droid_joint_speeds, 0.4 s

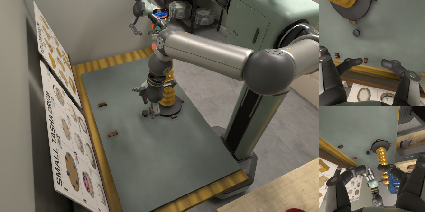R joints 121 73 -102 114 -74 34 -27, 477 -267 1157, 10 52 -85, -98 19 1, 24, tips 0 -22 129, 23 102 129, 0 20 130, -23 102 129. L joints 109 27 -106 98 -70 8 78, 579 81 1044, 17 -13 -98, -9 99 -14, 40, tips 0 30 129, 23 -101 131, 0 -28 131, -23 -103 129. Torso joints 775. Base. Camera 731 629 1680, -23 -63 -74, -94 34 0

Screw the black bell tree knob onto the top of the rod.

[0.00, 0.00, 0.00, 0.00, 0.00, 0.00, 0.00, 0.80, 0.000, 0.000, 0.000, 0.000, 0.000, 0.000, 0.000, 0.000, 0.000, 0.000, 0.000, 0.000, -0.11, -0.48, -0.15, -0.45, -0.03, 0.15, 0.72, 0.68, 0.000, 0.000, 0.000, 0.000, 0.000, 0.000, 0.000, 0.000, 0.000, 0.000, 0.000, 0.000, -0.002, 0.000, 0.000, 0.000]
